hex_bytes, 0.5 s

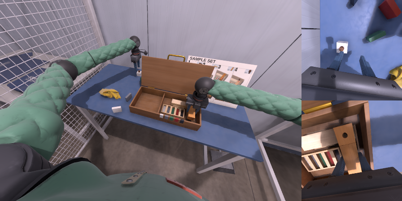R 263 528 382, 0 100 0, 95 0 -31, 39. L -124 484 839, 0 100 -1, -31 -1 -95, 50. Base. Head 12 48. Camera 589, 0 74 67, 100 0 0

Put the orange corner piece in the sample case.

801804827800800800FFF7C665290E8008008008B4800800800800800
